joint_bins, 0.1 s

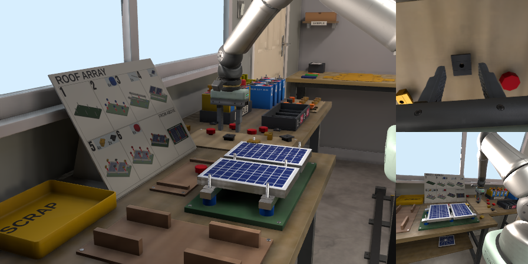R joints 84 50 -30 89 31 49 54, -105 -562 868, 0 0 -100, -1 -100 0, 46. Torso joints 533. Base. Camera 1119 -126 1197, -88 -39 -26, -40 91 -1

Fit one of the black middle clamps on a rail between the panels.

129 130 129 127 129 127 127 108 128 128 128 128
